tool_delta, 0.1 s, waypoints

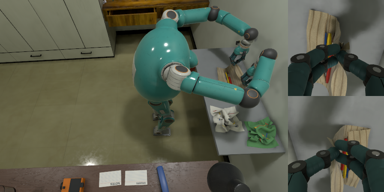R 616 867 623, 0 100 0, -100 0 -2, 0, tips 0 -4 142, 12 6 145, -12 5 145. L 605 887 815, 0 100 -2, 100 0 2, 0, tips 0 9 145, 12 -2 145, -12 -3 147. Base. Camera 1840, -4 85 53, 100 5 0

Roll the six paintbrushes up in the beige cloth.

R499511492500500501500t500513493i500487494m500489495 L501489493500500501501t500481490i500513493m500517491 B500500500
